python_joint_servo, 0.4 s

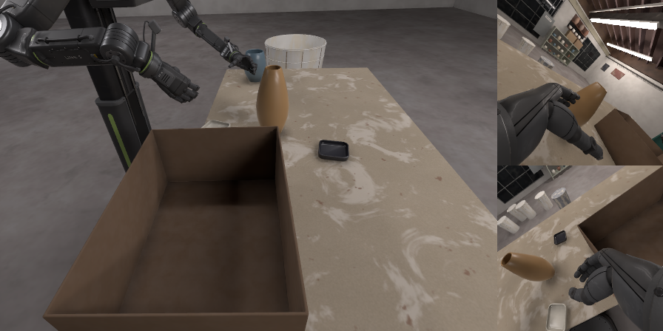R joints -45 37 36 124 79 -58 54, 322 -343 300, 20 84 -50, 72 -47 -51, 18, tips 13 24 104, 18 55 105, 3 56 105, -10 58 102, -23 59 92. L joints 7 38 -46 83 -19 33 134, 421 72 215, -11 -99 -9, -99 11 2, 81, tips 13 10 103, 18 -89 104, 3 -89 105, -11 -90 102, -24 -88 86. Torso joints 900. Camera 543 -1051 572, -8 78 -62, 100 7 -4
right.servo_j([-0.789, 0.638, 0.631, 2.160, 1.381, -1.013, 0.936])
right.gripper.move(0.018)
right.move_thumb(0.013, 0.024, 0.104)
right.move_index(0.018, 0.055, 0.105)
right.move_middle(0.003, 0.056, 0.105)
right.move_ring(-0.010, 0.058, 0.102)
right.move_little(-0.023, 0.059, 0.092)
left.servo_j([0.130, 0.658, -0.802, 1.449, -0.323, 0.574, 2.340])
left.gripper.move(0.081)
left.move_thumb(0.013, 0.010, 0.103)
left.move_index(0.018, -0.089, 0.104)
left.move_middle(0.003, -0.089, 0.105)
left.move_ring(-0.011, -0.090, 0.102)
left.move_little(-0.024, -0.088, 0.086)
torso.move(0.900)

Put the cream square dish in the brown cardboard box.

right.servo_j([-0.432, 0.797, 0.085, 2.219, 0.817, -1.093, 1.314])
right.gripper.move(0.023)
right.move_thumb(0.013, 0.021, 0.105)
right.move_index(0.018, 0.057, 0.106)
right.move_middle(0.003, 0.057, 0.105)
right.move_little(-0.023, 0.059, 0.091)
left.servo_j([0.130, 0.658, -0.802, 1.447, -0.323, 0.576, 2.339])
